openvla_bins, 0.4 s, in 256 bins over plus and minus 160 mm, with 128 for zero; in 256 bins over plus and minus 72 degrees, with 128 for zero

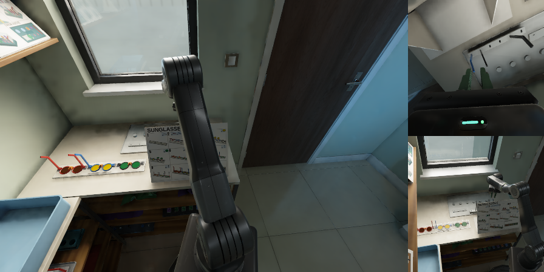R -110 -87 955, -1 76 65, -97 -17 19, 20. Base. Head 12 42. Camera 781, 0 -74 -67

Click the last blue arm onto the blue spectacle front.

139 146 139 128 106 107 47 128 128 128 128 128
